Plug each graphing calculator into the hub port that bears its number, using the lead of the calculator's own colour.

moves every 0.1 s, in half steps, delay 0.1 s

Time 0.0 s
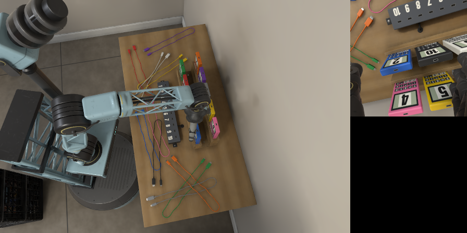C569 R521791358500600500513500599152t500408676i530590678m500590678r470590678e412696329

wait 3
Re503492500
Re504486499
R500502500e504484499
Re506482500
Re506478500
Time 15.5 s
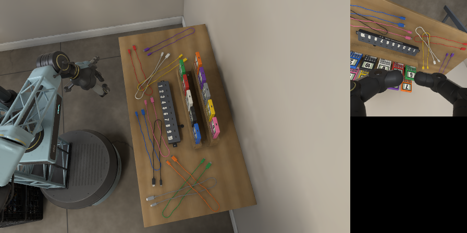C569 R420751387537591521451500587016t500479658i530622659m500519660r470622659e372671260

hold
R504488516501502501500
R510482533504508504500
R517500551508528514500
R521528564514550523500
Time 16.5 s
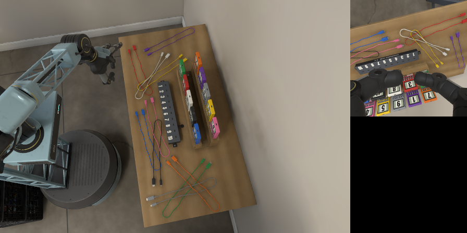C569 R427762411524596517512480597016t500479658i530624657m500519660r470624657e377652297

R508538548507534513500e506476585
R507536547506530511500e521492569
R508534542504530510500e545512548
R507536544504530510500e565528537
R507538549504530510500e576538534
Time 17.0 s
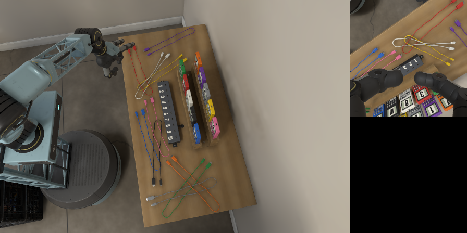C569 R429770422520597514541479589016t500479658i530624657m500519660r470624657e382650313

R506540551504530510500e581544535
R506542554503532511500e582550540
R506548559503536511500e586560549
R508554568503538511500e574554565
R508556571501540510500e552542581
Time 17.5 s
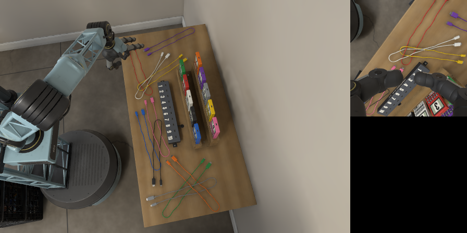C569 R431783437513598512569482571016t500479658i530624657m500519660r470624657e405664324

R507556572501540510500
R507558575500542511500
R511560576499546510500e533542598
R513562581499550510500e531550599
R514564582499554510500e524554600
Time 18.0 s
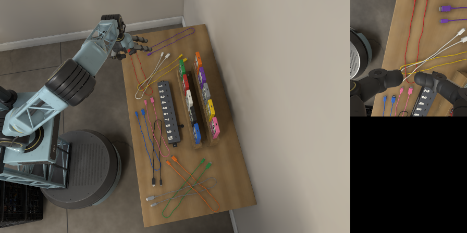C569 R434799458507600506593492537016t500479658i530624657m500519660r470624657e417676348

R517564582496558510500e518556600
R518562581494562508500e514558602
R520560579494564506500e508560599
R525556576493566504500e501564598
R530554575490568504500e496568598
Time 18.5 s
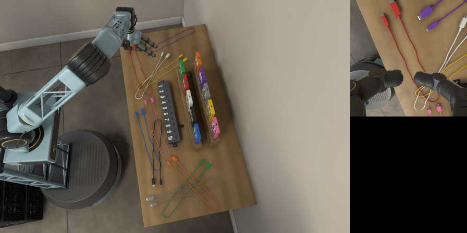C569 R439816479499600499598501480016t500479658i530624657m500519660r470624657e423692376

R534552571489570503500e492570596
R538552566489570500500e489574591
R544554564487570499500e486584588
R547556558487562499500e484592583
R547554549492542497500e487590566
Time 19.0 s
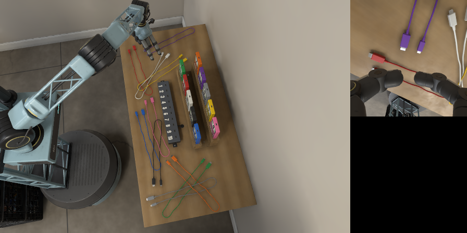C569 R449831498493599489565497424016t500479658i530624657m500519660r470624657e421714402

R544548535497522497500e492578548
R537538520500508497500
R527526510
R513512504
R506502500
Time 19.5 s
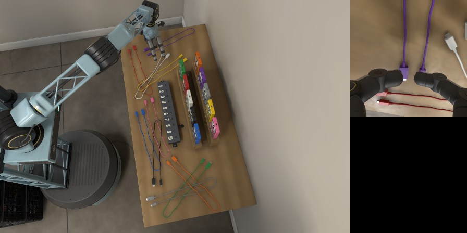C569 R459841505491599487553494415016t500479658i530624657m500519660r470624657e419733415

hold
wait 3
R501498499
hold
hold
R500502500
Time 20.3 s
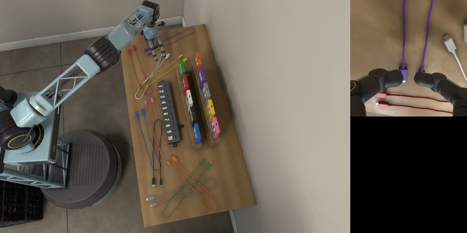C569 R459841505492599488553494415016t500479658i530624657m500519660r470624657e419733414

R496516504
R492530508500498500500
R493536507
R496534501
R499526499
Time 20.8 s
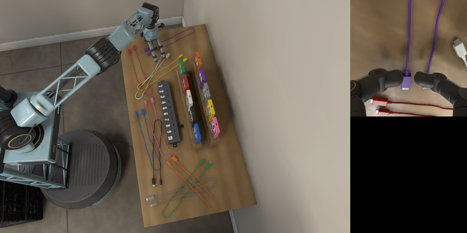C569 R458847506492599488554494416016t500479658i530624657m500519660r470624657e418737416

R500520500
R499514501
R500512500
hold
Rt500498502
hold
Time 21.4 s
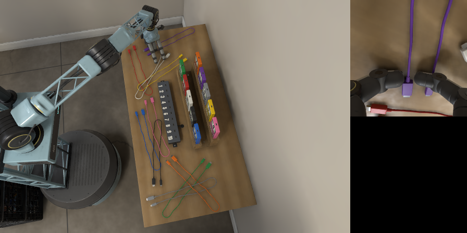C569 R458851506492599488554494416014t500481656i530624657m500519660r470624657e418740417

Rt500497503
Rt500499502m500499500
Rt500503502m500496501
R504510499
Rm500496501
Rt500502501m500495500
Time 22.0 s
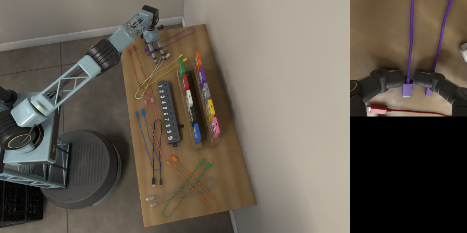C569 R458851506492599489554494416010t500483656i530624657m500516660r470624657e418740417

Rt500502501
Rt500502501m500496500
Rt500502502m500496501
Rt500502502m500496501
Rt500503502m500496501
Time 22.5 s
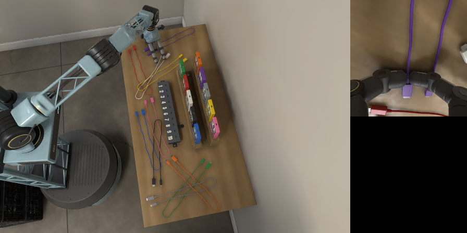C569 R458851507492599489554494416000t500486656i530624657m500510659r470624657e418740417

R501508496t500499501m500499500
R501502496497500500500t500502500i500496504m500495498r500496504
R500494497496500499500t500502499i500494505r500494505
R500484500493498496500i500493506r500493506
R500474500487498493500t500503499i500493506m500495497r500493506
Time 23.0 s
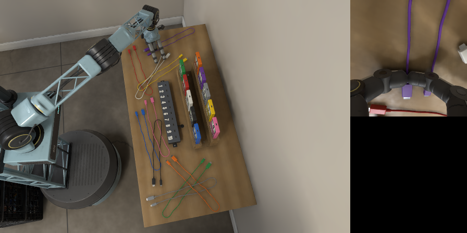C569 R459851506493599487554493416000t500486657i530622660m500507660r470621660e418740418

R500470500486498492500i500492506m500496498r500492506
R497472503487498493500t500502499i500493505
R500482500492498494500i500496503
Ri500496502r500496502
Ri500497502
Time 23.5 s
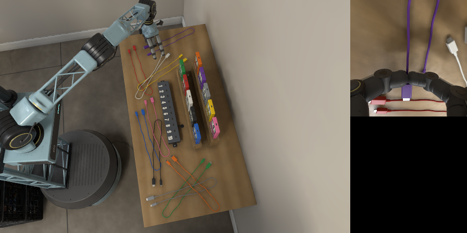C569 R459844506499597477554482418000t500487657i530612668m500507660r470611668e412739423

Rr500496502
Ri500497501r500496502
Ri500498501
hold
R497500500i500499501
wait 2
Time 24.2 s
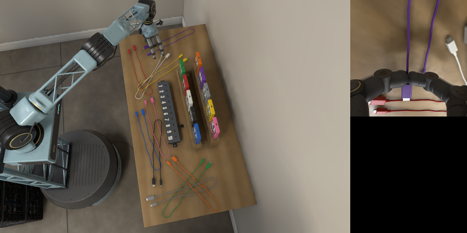C569 R458844506499597477555481418000t500487657i530606671m500507660r470605671e412739424

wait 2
Re494496506
Re484488513
R500500500e479486516
R500500500e477486517
Re476486518
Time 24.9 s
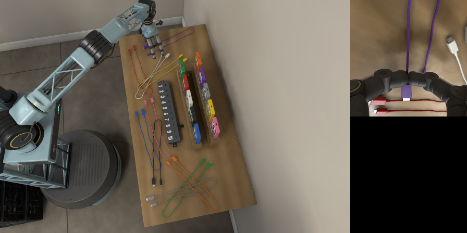C569 R458844506499597477555481418000t500487657i530605671m500507660r470605671e408736427

Re477488517
R500500497e482492516
Re477490517
Re476492518
Re476494518
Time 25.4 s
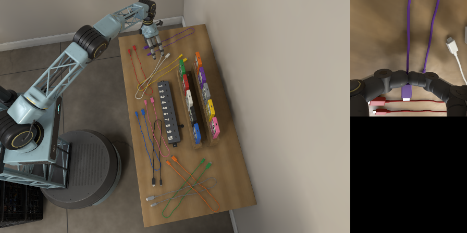C569 R458844506499597477555481418000t500487657i530605671m500507660r470605671e404734430

R501500499e479498518
Re483498514
hold
hold
hold
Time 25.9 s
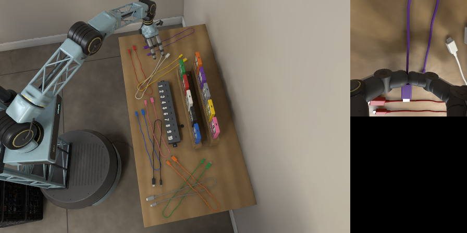C569 R458844506499597477555481418000t500487657i530605671m500507660r470605671e399733434

R494494475
R489490446
R484482425500502500500t500502499
R479482414t500503499i500498501m500495498r500498501
R475484404499504499500i500497502m500494497r500495503
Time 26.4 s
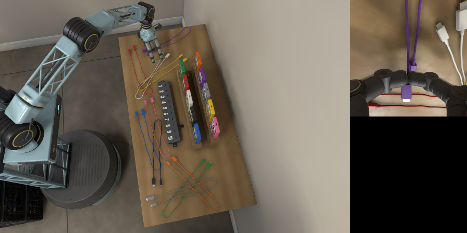C569 R456843497499597477554481418000t500487657i530605671m500507660r470605671e399720429

R469486393497508497500t500504498i500496502m500493496r500493504
R470488385496508499500t500505498i500496502m500492496r500494503e489418455
R486490381496506499500t500506497m500492495r500495502e497428449
R501488380i500496502e504436445
R514484381500502500500i500496502m500491495r500498501
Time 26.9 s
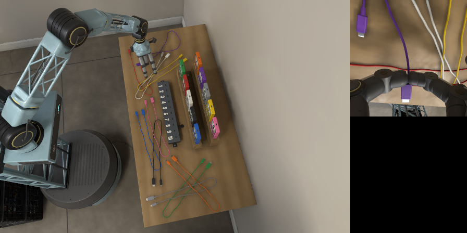C569 R450840467500597476549479416000t500487658i530601674m500507660r470597675e396695417

R518484394508496494500e506436432
R517486415521488482500t500505497i500497501m500492495e490426431
R513484436530482473500m500493496e473424439
R508484455531476472500i500498501m500492495
R510486465530470473500t500506497i500499500m500491495
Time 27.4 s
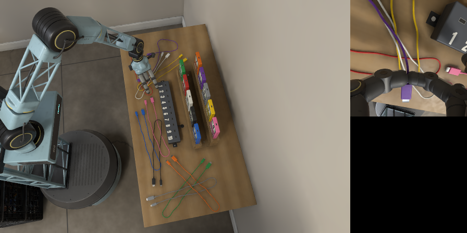C569 R454836442514599490553484417000t500487658i530595676m500507660r470595676e394677400

R508486469530468476500
R510486473531468477500
R510488479533470476500
R510488482535474476500e504492484
R511486483537480475500e528502469
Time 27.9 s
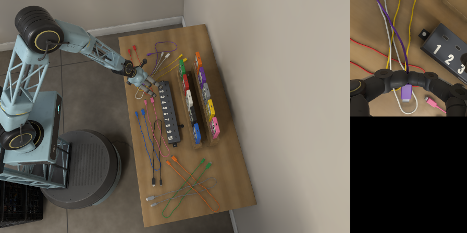C569 R457833434534591524572491432000t500487658i530594676m500507660r470595676e388667392

R516484482538492473500e542512466
R517484486541504473500e551524472
R517484492540516472500e544534499
R517486494535528470500e528544534
R516488499530536470500
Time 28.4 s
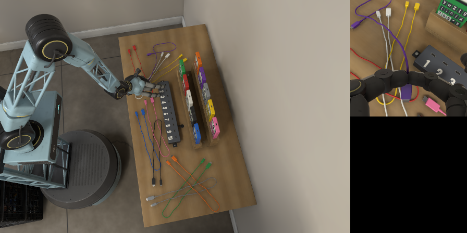C569 R461828431553566553573495432000t500487658i530594676m500507660r470595676e397670386

R514490500525540472500
R517492500521542470500
R517494503520542469500
R518496507518542467500
R523496506516540467500e497578579
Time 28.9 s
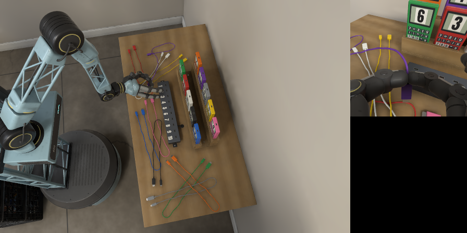C569 R465823431584536540545496411000t500487658i530594676m500507660r470595676e400683402

R531498506514538463500
R541502510511534460500
R555512513507522470500
R566518513504510484500
R561518510
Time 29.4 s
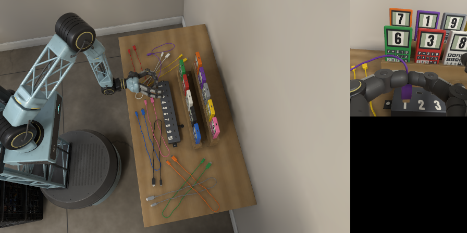C569 R475822432599505516516497401000t500487658i530594676m500507660r470595676e402704418

R545516508
R524512507
hold
R501500501t500504498m500494496r500499500
Rt500503498i500503499m500495497r500503499
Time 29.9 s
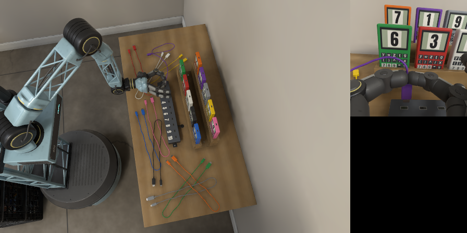C569 R485825433599502514514498401000t500487658i530594676m500507660r470595676e406709417

Ri500506497r500506497
Ri500507497r500507497
R500502500i500506497r500506497
R497508500500502497500
R494514500501502493500i500503498r500503498
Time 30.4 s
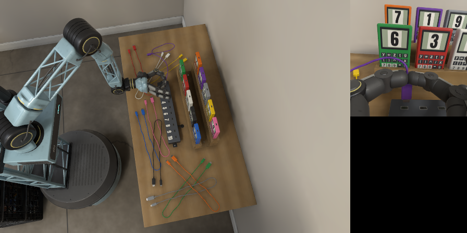C569 R486826433599502514514498401000t500487658i530602673m500507660r470602673e406709417

R493518501501502493500e499536521
R497516500501502493500
R501512501501502496500
R506508500
R506504500
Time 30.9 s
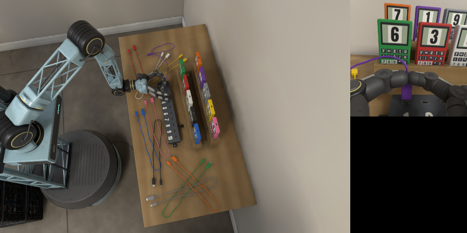C569 R485829434599497512512498401000t500487658i530604671m500507660r470604671e406717421

R503504500
R501506499
R500506500
R500504500
hold
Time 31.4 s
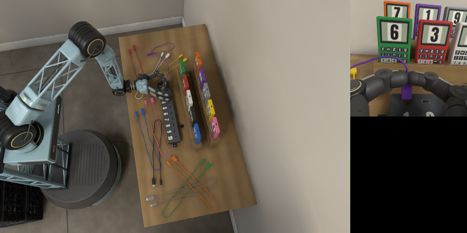C569 R486831434599497512512498401000t500487658i530604671m500507660r470604671e407718421

hold
R497502497t500504498i500498502m500494496r500498502
R494504497t500506497i500496502m500491495r500496502
R493510496t500507496i500494503m500488493r500494503
R494518497t500508495i500494503m500487492r500494503
R497522497t500509495i500496502m500486491r500496502
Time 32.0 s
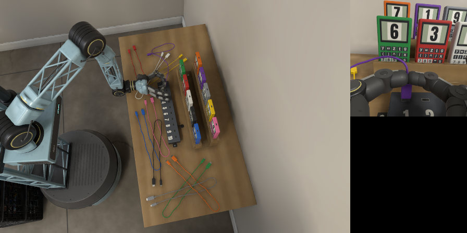C569 R485831434599496512512498401000t500487658i530600673m500507661r470600673e407719421

R499522499i500497502r500496502
R497524497i500497501
R497528497
R499526499
R499524499
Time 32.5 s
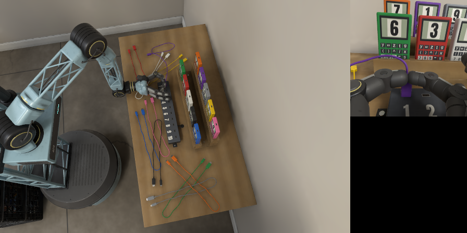C569 R485833434599495512512499401000t500487659i530595676m500507661r470596676e408722422

R499514499
R499502499
R499500499
hold
hold
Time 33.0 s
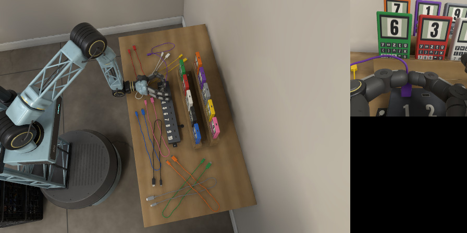C569 R485833434599497512512498401000t500487659i530594676m500507661r470595676e408721422

R500496497t500508495i500503499m500488492r500502499
R499494499t500502497i500513494m500497496r500514493
R499492499t500495499i500524485m500508498r500523486
R497492497t500492500i500521486m500511500r500521486
R492496497t500492500i500516489m500511501r500515488
R483500497t500495500i500508494m500506501r500510492
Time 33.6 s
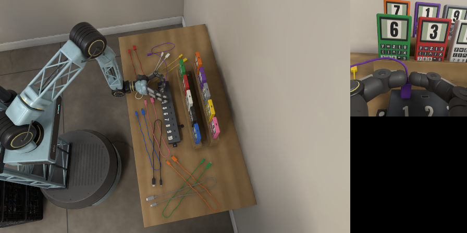C569 R484832433599497512512498401006t500484658i530615664m500513659r470615665e408720421

R469498497t500498500i500505496
R458492494e482494513
R449488492
R445488487494500500500
R452488483469496506500
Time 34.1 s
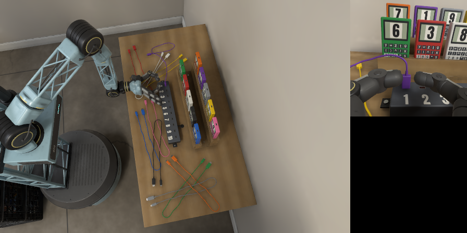C569 R475831432599497513512498401017t500479658i530624657m500519660r470625656e404718423

R463490483441492514500
R479492482425494518500
R492496483421496517500e443428503
R499500487422498518500e443432500
R499500487425500521500e446434494
